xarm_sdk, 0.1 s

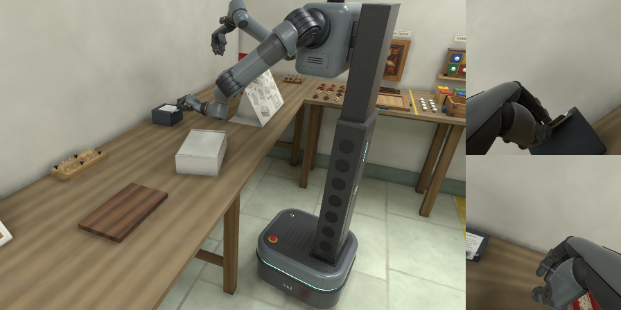R 585 -14 1123, 0 0 -100, 97 -22 0, 16, tips 17 30 124, 25 63 125, 6 63 125, -14 64 121. L 687 170 865, 81 16 -56, -56 -10 -83, 0, tips 16 -41 123, 24 -55 125, 6 -55 124, -13 -42 57. Base. Camera -346 1253 1395, 49 -73 -47, -83 -56 2
right.set_servo_cartesian([585.1, -13.9, 1122.8, 179.8, 0.1, 77.1])
right.set_gripper_position(144)
right.move_thumb(16.7, 30.3, 123.8)
right.move_index(25.0, 63.3, 124.6)
right.move_middle(5.6, 62.9, 124.7)
right.move_ring(-14.1, 63.8, 121.4)
left.set_servo_cartesian([687.3, 169.9, 864.7, -124.4, 0.3, -79.1])
left.set_gripper_position(0)
left.move_thumb(16.5, -41.4, 122.9)
left.move_index(24.2, -54.8, 125.1)
left.move_middle(5.6, -55.1, 123.9)
left.move_ring(-13.4, -41.6, 57.1)
base.move(0.0, 0.0, 0.0)

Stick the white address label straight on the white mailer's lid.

right.set_servo_cartesian([585.5, -13.7, 1122.7, 179.8, 0.1, 77.1])
right.move_thumb(16.6, 30.4, 124.0)
right.move_index(24.6, 62.8, 125.1)
right.move_middle(5.6, 62.6, 124.7)
right.move_ring(-14.4, 63.7, 121.4)
left.set_servo_cartesian([683.4, 169.3, 877.4, -124.8, 0.3, -79.1])
left.set_gripper_position(4)
left.move_thumb(18.4, -54.7, 118.1)
left.move_index(23.2, -44.6, 121.3)
left.move_middle(5.6, -48.8, 121.1)
left.move_ring(-13.4, -42.4, 56.4)
